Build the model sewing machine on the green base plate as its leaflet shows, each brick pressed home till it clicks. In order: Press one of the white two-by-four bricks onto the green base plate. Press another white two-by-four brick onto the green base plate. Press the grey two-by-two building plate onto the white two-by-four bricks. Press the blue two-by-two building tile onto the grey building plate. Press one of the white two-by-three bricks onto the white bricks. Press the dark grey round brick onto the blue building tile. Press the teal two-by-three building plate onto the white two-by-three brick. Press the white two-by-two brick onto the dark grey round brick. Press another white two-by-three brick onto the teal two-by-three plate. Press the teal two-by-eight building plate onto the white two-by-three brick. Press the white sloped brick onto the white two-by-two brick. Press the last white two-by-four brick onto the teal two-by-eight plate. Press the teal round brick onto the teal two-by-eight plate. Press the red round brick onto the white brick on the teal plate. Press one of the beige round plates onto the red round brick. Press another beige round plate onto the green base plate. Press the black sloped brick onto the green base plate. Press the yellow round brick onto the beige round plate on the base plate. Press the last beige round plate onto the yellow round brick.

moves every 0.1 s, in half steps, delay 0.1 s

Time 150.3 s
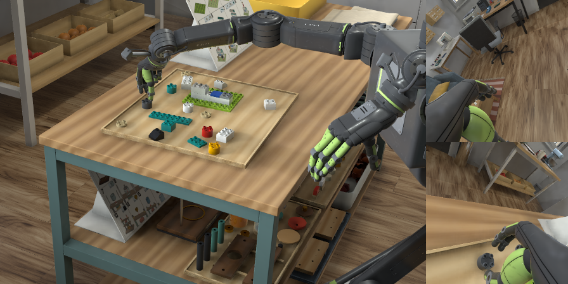C529 R456713713501600500460500592042t515518624i524575625m506575625r490540566l478539560e542655704 L564654515500600500598500520096t515512623i521394624m504394625r487393622l472396602e651637488

hold
R503506501
R503512501500502500500
R503520501
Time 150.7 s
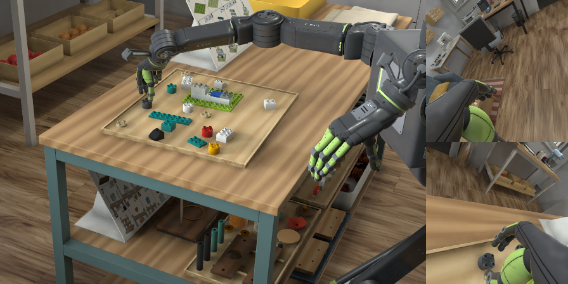C529 R456714713500600500460500592042t515518624i524575625m506575625r490540566l478539560e542656704 L565654515500600500598500520096t515512623i521394624m504394625r487393622l472396602e651637488

R502524499
R502522499
R500518500
R501508502
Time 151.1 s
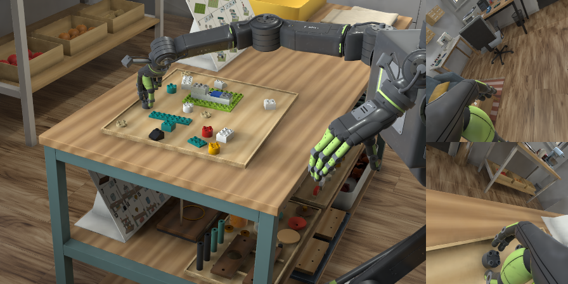C529 R456719713500600500461500592042t515518624i524575625m506575625r490540566l478539560e542658703 L565654515500600500598500520096t515512623i521394624m504394625r487393622l472396602e651637488

R503500501
R503498501
hold
Rt500505500i500495500m500496500
hold
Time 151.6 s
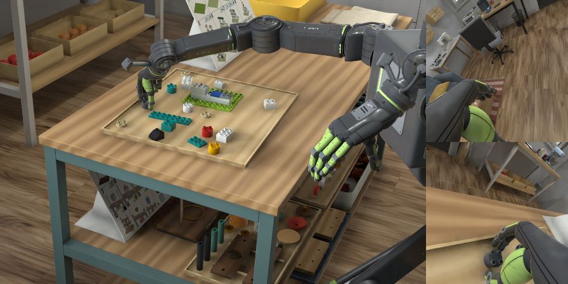C529 R456720713500600500461500592042t515518624i524575625m506575625r490540566l478539560e542659702 L565654515500600500598500520096t515512623i521394624m504394625r487393622l472396602e651637488

Rt500505500i500495500m500496500
Rt500504500i500495500m500496500
Rt500504500i500495500m500496500
Rt500504500i500495500m500496500
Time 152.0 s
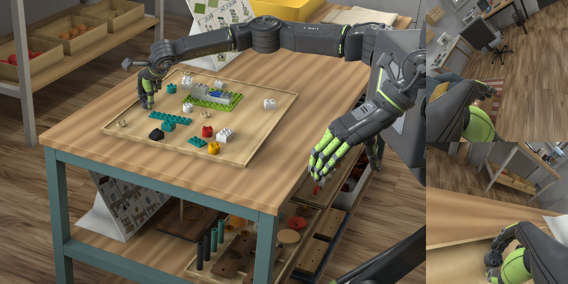C529 R456720713500600500461500592029t515524624i524568625m506569625r490540566l478539560e542659702 L565654515500600500598500520096t515512623i521394624m504394625r487393622l472396602e651637488

Rt501500500i499500500m500496500
Rm500495500
Rt501507498i499496499m500498499l501501499
Rt501515496i499492498m500497498r500500497l501501498
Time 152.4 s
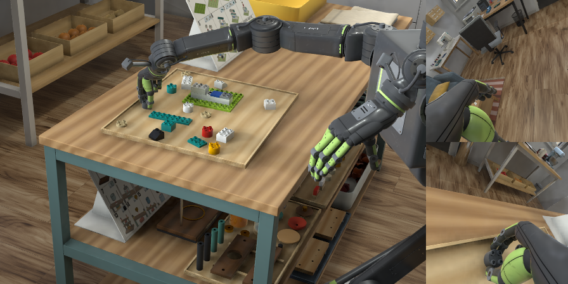C529 R456720713500600500461500592028t515524625i523567626m506566625r490540566l478539560e542659702 L565654515500600500598500520096t515512623i521394624m504394625r487393622l472396602e651637488

Rt500512498i500494499m500499499l501500497
Rt500512498i499493499m500496499r500500497l501500497
R504492500i499493498m500495498r500500497
R520476503500498500500t501512497i499492498r500500497l501500498
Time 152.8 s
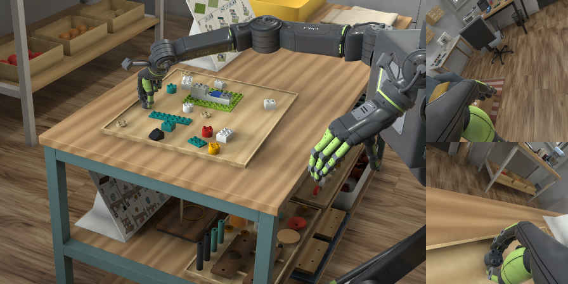C529 R456720713500600500460500592025t515526624i524567626m506567625r490540563l479539556e542658703 L565654515500600500598500520096t515512623i521394624m504394625r487393622l472396602e651637488

R540460508500496500500t501513497r500500497l500500498
R566458515498494501500t502514496r500500497l500500498
R588464517498490501500t502517496i499491498m499494498l500500498
R599468517500488500500t502517495i499490497m499493498r500501497l500501498
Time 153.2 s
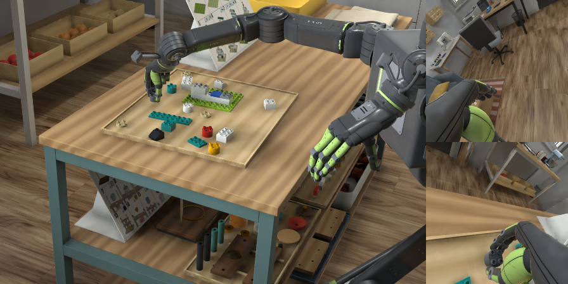C529 R467713715500600500457500590025t514527624i524566626m507567625r490540559l479539554e552653721 L565654515500600500598500520096t515512623i521394624m504394625r487393622l472396602e651637488

R601470516499486498500
R602470518499486498500i498490497l500501499
R602470518499486498500
R601472516497486499500r500501499l500501499
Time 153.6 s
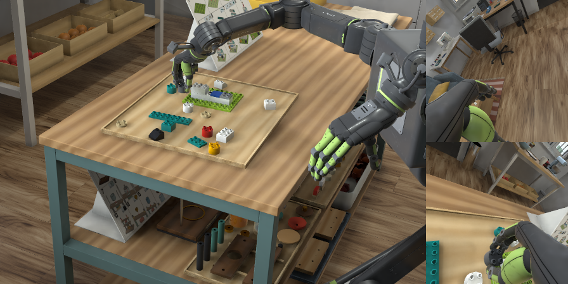C529 R486707718499600501449499586024t515527624i525566626m506566625r490541557l478540552e566651735 L565654515500600500598500520096t515512623i521394624m504394625r487393622l472396602e651636488

R601474516497486499500
R599486517499488498500
R590500516499490498500r500502499
R559524509
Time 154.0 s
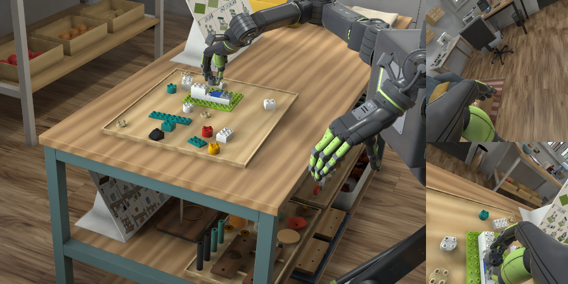C529 R509703722499600500440500580024t514527624i524566626m506566625r490541556l478541551e587652746 L565654516500600500598500520096t515512623i521394624m504394625r487393622l472396602e651636488

R525542503499496498500
R504532500
R500510500
hold
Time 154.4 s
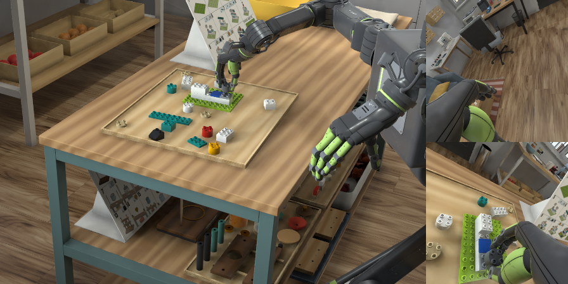C529 R517709723500600500438500578024t514527624i524566626m506565625r490543556l478541551e594653749 L565654516500600500598500520096t515512623i521394624m504394625r487393622l472396602e651636488

hold
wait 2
R497500499i498489497
hold
R498500501
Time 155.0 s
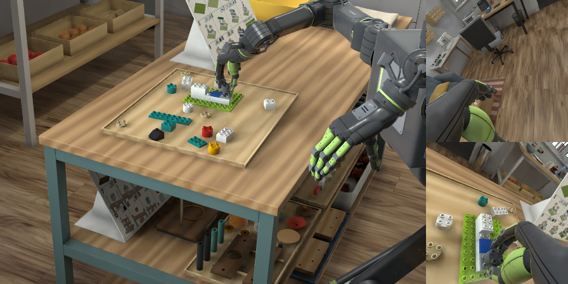C529 R517709723500600499438500578023t514527624i524567626m506565624r490543556l478541551e594653749 L565654516500600500598500520096t515512623i521394624m504394625r487393622l472396602e651636488

hold
hold
R503500497501502502500t503516496i498488497m501496499
R505504496500504506500
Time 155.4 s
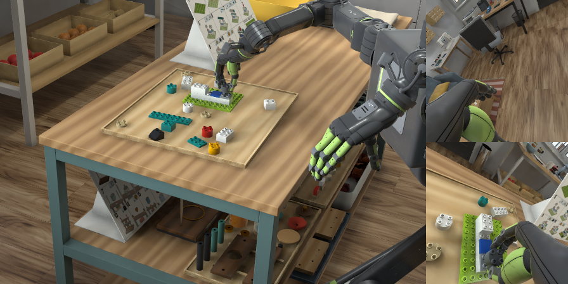C529 R517709723499600500438500579023t514527624i524567626m506565625r490543556l478541551e594653749 L565654516500600500598500520096t515512623i521394624m504394625r487393622l472396602e651636488

R503508497
R502508499
R500504500
hold
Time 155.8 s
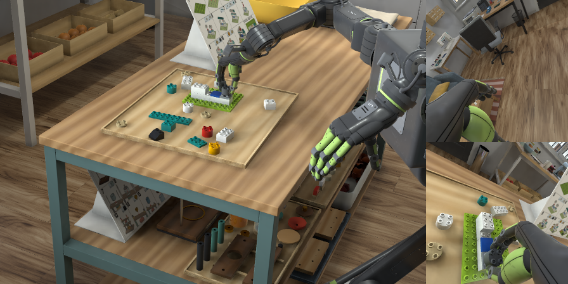C529 R517711723497600500439499579024t515527624i523566626m506565625r490543556l478541551e595653749 L565654516500600500598500520096t515512623i521394624m504394625r487393622l472396602e651636488

hold
R498496501t501511497i499491497m500497498l500501500
R498494501502500499500
R498496501
R500502500t501512497i498492498m500497499
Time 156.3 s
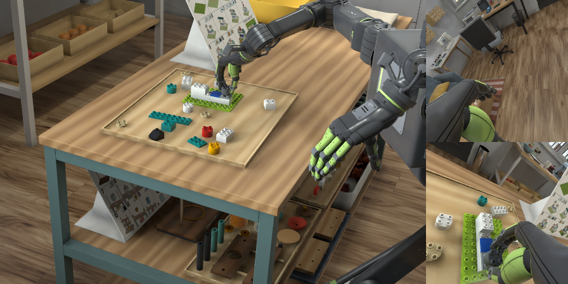C529 R517710723497600500439498579025t515526624i524566625m506566625r490543556l478542551e594653749 L565654516500600500598500520096t515512623i521394624m504394625r487393622l472396602e651636488

hold
hold
hold
R499500503499500498500
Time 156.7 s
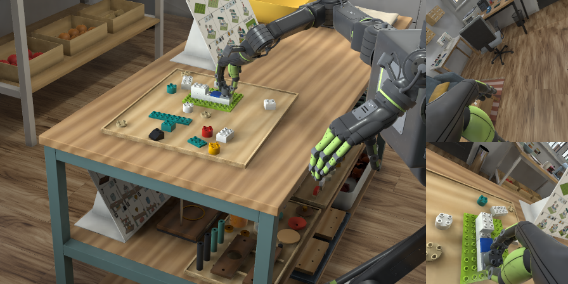C529 R517711723498600500439498579025t515526624i523566626m506566625r490543556l478542551e594653749 L565654516500600500598500520096t515512623i521394624m504394625r487393622l472396602e651636488

R499502503497502499500
R500504500
R500506500
R500510500
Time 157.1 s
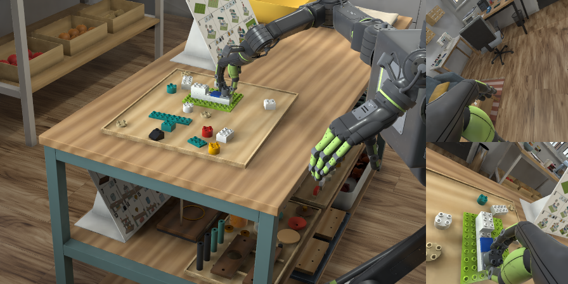C529 R517712724498600499440499580025t514526624i523566626m506566625r490543556l478542551e594653749 L565654516500600500598500520096t515512623i521394624m504394625r487393622l472396602e651636488

R500514500t502513497
R500520500t502515496i499491497m500496499
R500526500499500498500t502516496i499490497m500495499
Rt503517496i499490497
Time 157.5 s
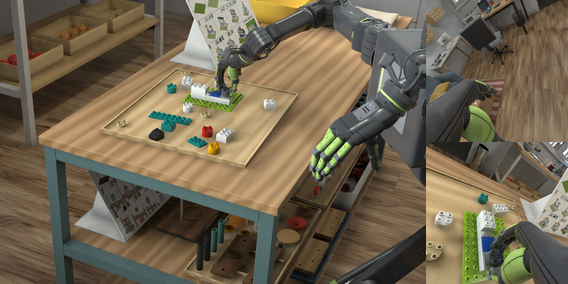C529 R517713724497600500440499580025t514526624i523565625m506566624r490543556l478542551e594653749 L565654515500600500598500520096t515512623i521394624m504394625r487393622l472396602e651636488

Rt502518495i499492498m500494498
R500506500i499491498
R501498502
R501498502
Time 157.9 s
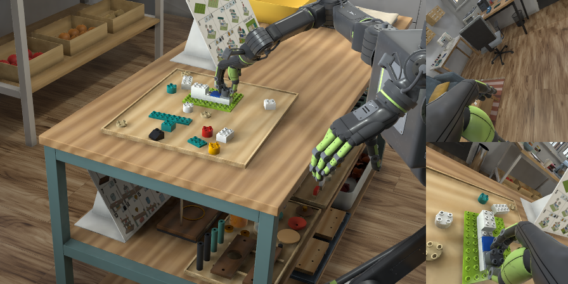C529 R517713723498600499440499580024t514527624i524566625m506566625r490543556l478542551e594653749 L565654515500600500598500520096t515512623i521394624m504394625r487393622l472396602e651636488

R500498500
Rt502512498i499493499m500496499
hold
Rt501509498i499495499m500497499
R500498500t500503499i499498499m500499499
R500492500t500499500i500501500m500501500
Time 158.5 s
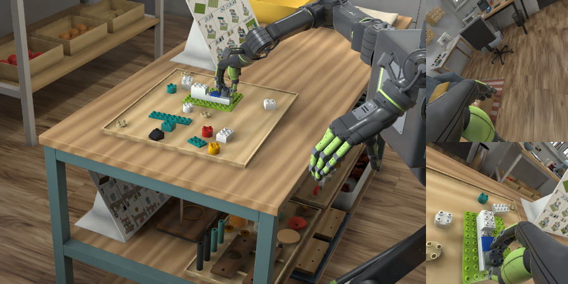C529 R517713724498600499440500580026t514526624i524566626m506567625r490543556l478542551e594653749 L565654516500600500598500520096t515512623i521394624m504394625r487393622l472396602e651636488

R500478500t500497500i500503500m500503500
R500464500t500496500i500505500m500505500
R499460498t501493500i500508500m500507500r500498504l501498503
R499466498t501495500i500506500m500505500l501497504
